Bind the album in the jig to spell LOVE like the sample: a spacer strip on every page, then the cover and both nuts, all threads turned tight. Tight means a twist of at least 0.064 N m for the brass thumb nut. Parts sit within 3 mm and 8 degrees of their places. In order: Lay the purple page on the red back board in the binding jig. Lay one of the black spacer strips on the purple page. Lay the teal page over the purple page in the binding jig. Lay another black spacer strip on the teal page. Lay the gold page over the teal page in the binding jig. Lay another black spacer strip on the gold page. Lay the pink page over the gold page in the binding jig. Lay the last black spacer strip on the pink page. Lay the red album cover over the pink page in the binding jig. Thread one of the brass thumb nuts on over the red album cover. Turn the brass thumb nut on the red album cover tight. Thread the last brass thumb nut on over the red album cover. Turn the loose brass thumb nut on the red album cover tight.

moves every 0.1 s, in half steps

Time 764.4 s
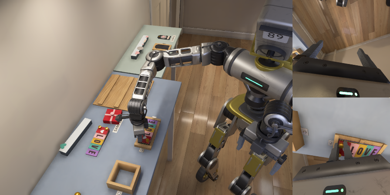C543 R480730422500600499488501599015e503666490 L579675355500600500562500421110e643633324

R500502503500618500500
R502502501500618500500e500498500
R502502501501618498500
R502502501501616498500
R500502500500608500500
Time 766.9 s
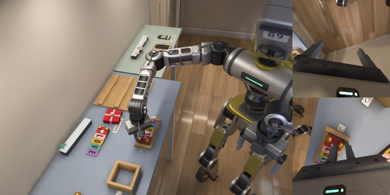C543 R480731422500600500413500450023e503665489 L579675355500600500562500421110e643632324

R500500500500382500500
R500500500500382500500
R500500500500384500500
R500500500500384500500
R500500500500382500500
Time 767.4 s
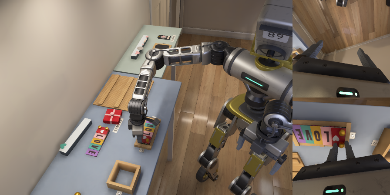C543 R480731422500600500507500400023e502664489 L579675355500600500562500421110e643633324

R500500500501390498500
R499500502501432498500
R500500500
hold
hold
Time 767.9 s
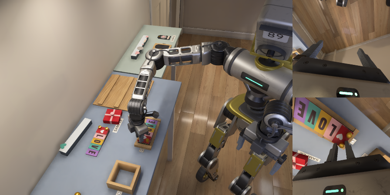C543 R480731422500600500547500412023e502663489 L579675355500600500562500421110e643633324

R500500500500548500484
R500500500500596500500
R500500500500612500500e500496503
R499500502500614500500
R499500502502616501500
